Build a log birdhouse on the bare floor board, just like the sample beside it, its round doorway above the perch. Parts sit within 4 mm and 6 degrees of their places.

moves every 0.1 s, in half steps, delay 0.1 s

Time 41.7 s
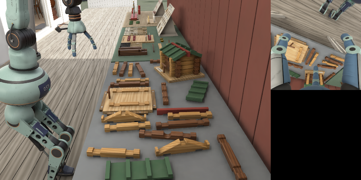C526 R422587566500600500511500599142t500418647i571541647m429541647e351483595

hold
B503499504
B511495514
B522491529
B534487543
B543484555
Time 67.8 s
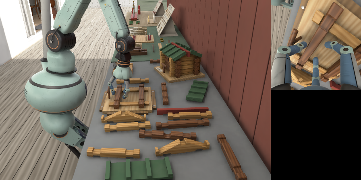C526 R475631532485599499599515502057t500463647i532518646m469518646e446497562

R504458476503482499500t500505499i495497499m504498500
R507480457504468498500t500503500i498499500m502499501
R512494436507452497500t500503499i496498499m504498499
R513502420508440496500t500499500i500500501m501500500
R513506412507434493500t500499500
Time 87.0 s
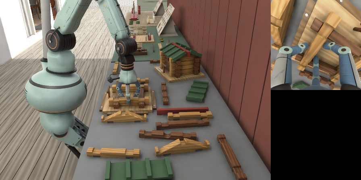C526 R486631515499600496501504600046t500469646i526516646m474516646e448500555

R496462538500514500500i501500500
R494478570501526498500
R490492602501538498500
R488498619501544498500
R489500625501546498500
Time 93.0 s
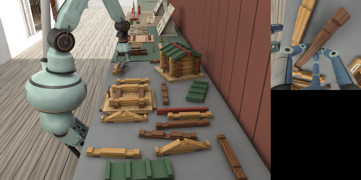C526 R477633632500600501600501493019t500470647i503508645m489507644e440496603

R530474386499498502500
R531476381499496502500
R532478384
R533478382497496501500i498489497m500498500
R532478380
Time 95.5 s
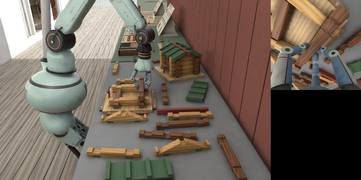C526 R504629532494600498599506508019t500469647i504507646m488506644e455504562

R500516500
R500512500
R500506500
R500504500
hold
hold
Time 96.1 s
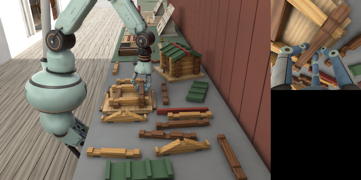C526 R504631532494600498599506508019t500469647i504507646m487506644e457505562

R500500500i499490497
hold
hold
hold
R500500500
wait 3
Ri498492498m500498500
Rt500505499i499496499m500499500
R500502500t500499500i500500499m499500500
Rt500498500i502501500m498501500
Rt500496500i504502500m496502500
Rt500489499i519508500m486508501
Ri527511500m486509502
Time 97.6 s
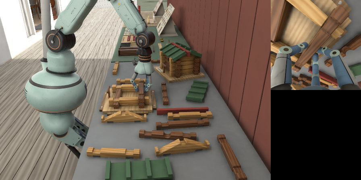C526 R504632532494600498599506508032t500463647i510510646m482509644e457505562

Rt500497500i521508501m489507502
Rt500505500i511504501m494504501
Rt500507501
Rt500505500i501500500
Rm499501500
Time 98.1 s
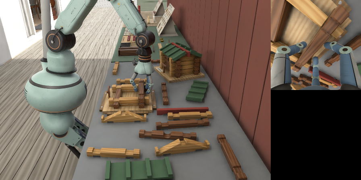C526 R504632532494600498599506508054t500465647i530518646m470517646e457505562

hold
hold
R500480500502498501500
R501460506
R506450521500494500500
R512450544500488500500t500501500i500499500
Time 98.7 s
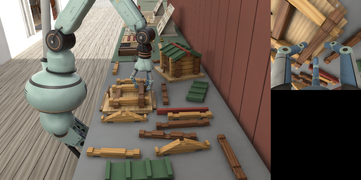C526 R505624534494600498599506511054t500465647i530518646m470517646e453502564

R522456575503478499500t500504499i495497499m505498499
R531462602503470499500t500501500i500499500m500501500
R534464619503468499500t500503499i496498499m504498499
R534464621503466499500t500499501i501501501m499500501
R535462617503466499500
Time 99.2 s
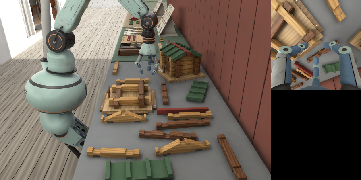C526 R513613564495600498592505539049t500467647i528516646m472516646e449498576

R536462620503466499500
R536464623504466501500
R534464621506466499500
R535464617504466498500
R534464619503466499500
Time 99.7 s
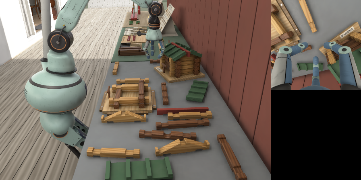C526 R522603593496600498577504564051t500466647i529517647m471517647e449498588

R534468619503466499500
R536472620504466498500
R536480623504464498500
R534488621503464499500
R536496623503464499500
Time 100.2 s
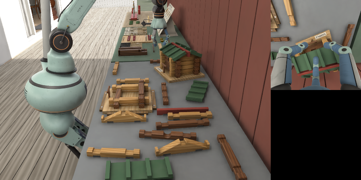C526 R532596626497600498552503586051t500466647i529517647m471517647e456506600

R536500623504466498500
R534508614504468498500
R529520601501472498500
R524550583501476498500
R521580567504480498500
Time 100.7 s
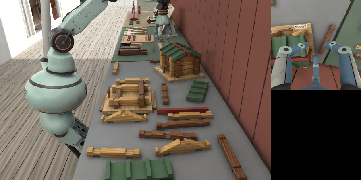C526 R541604657498600499524502597051t500466647i529517647m471517647e466525615

R521602559504482498500
R517608554501484498500
R514602548501486498500
R512586539501490498500
R508558527501494498500
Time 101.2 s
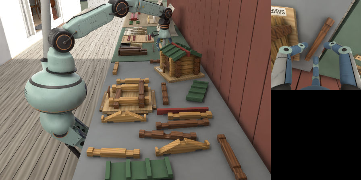C526 R545628670499600499511501599051t500466647i529517647m471517647e473548625

R506536516501496498500
R504518508
hold
hold
hold
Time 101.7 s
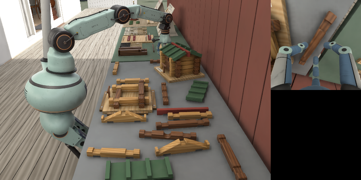C526 R545633672499600500510500600051t500466647i529517647m471517647e474553627

R496512499
R491524499501500498500
R491534499
R496538499t500506500i495497500m505497500
R500534500
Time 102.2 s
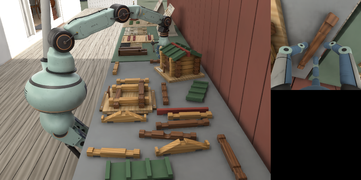C526 R544640672500600500509500600048t500468647i528516647m472516647e474553627

R500522500t500506500i495497500m505497500
R500510500t500506500i495497500m505497500
R500504500t500506500i495497500m505497500
Rt500501500i495497500m501500500
Rt500500499i494496499
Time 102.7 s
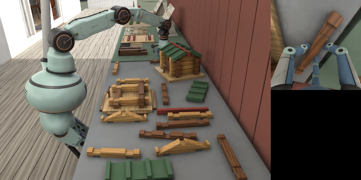C526 R544643672500600500509500600035t500474648i521513648m478513647e474555627

Ri494495499
Ri494495499
Rt500503499i498498499m501498499
Rt500507498i496496497m506496498
Rt500510496i492493495m510494496
